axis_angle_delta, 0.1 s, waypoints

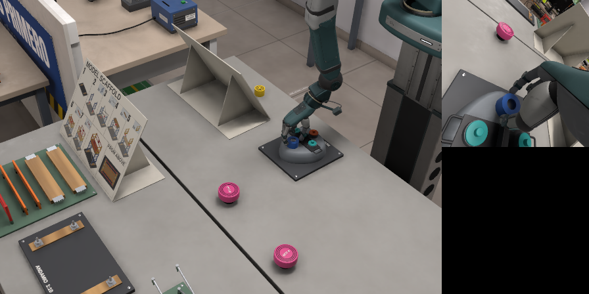R 438 -99 83, 0 0 -100, 96 -30 0, 26, tips 14 18 124, 22 74 125, 6 45 70. Base. Camera 1434 916 1269, -43 -62 -66, -82 57 0

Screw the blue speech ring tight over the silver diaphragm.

position: -0.1 -0.1 0.0; rotation: -0.66 -0.44 0.61 0.6; gripper: 1.9; thumb: -1.9 0.6 0.0; index: 1.4 -0.6 0.0; middle: 0.0 0.0 -0.1
base: 0.0 0.0 0.0
